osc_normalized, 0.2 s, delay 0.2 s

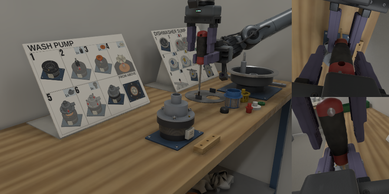R 416 -86 218, 0 100 -6, 100 0 0, 27. L 416 -78 252, 0 1 -100, -100 0 0, 55. Base. Camera -4 689 374, 61 -73 -31, -77 -64 0

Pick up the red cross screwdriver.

[0.000, 0.000, 0.000, 0.000, 0.000, 0.000, 1.00, 0.000, 0.000, 0.000, 0.000, 0.000, 0.000, -0.16, 0.000, 0.000, 0.000]
